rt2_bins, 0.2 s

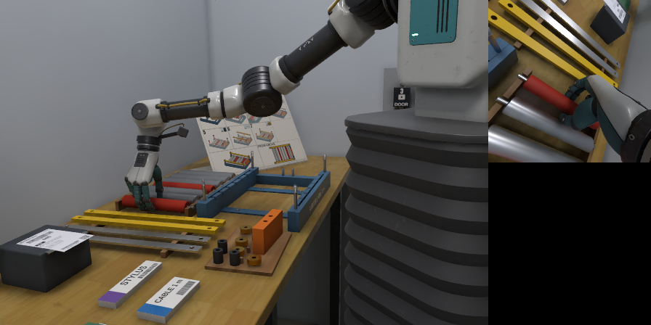R 378 -614 31, -22 -19 -96, 73 62 -29, 37, tips 15 21 124, 24 73 125, 7 73 125, -10 40 66, -21 39 60. Base. Camera 660 471 380, -45 -87 -22, -88 47 -4

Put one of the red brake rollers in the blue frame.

0 128 128 128 128 128 128 220 129 136 126 128 124 127 128 125 127 128 128 128 128 128 127 128 128 128
